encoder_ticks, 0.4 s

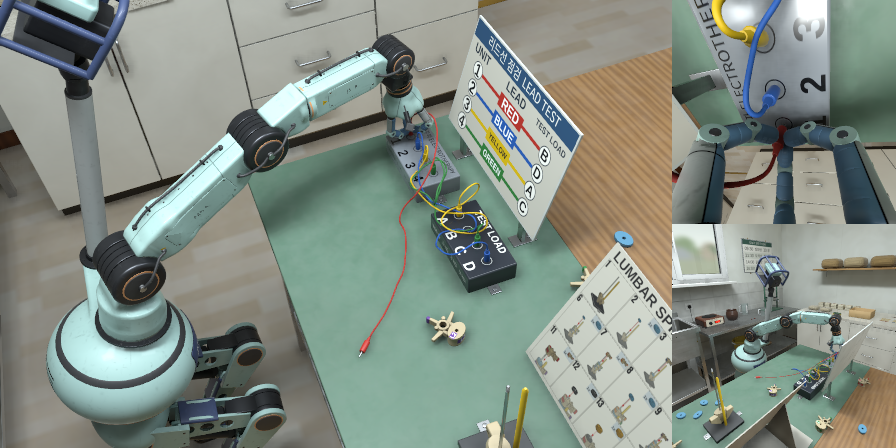R joints -15 45 31 -1 80 -124, 684 186 68, 16 9 -98, -74 66 -6, 7, tips 0 -15 132, 7 4 132, -9 6 132. Torso joints 51. Base. Camera 178 -1123 1322, 15 65 -74, 94 -32 -10
1875,2562,2402,2038,2959,638,7,0,-15,132,7,4,132,-9,6,132,51,0,0,2048

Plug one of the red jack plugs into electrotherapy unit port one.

1875,2567,2425,2037,2933,637,5,0,2,120,-14,-7,112,13,-8,111,51,0,0,2048
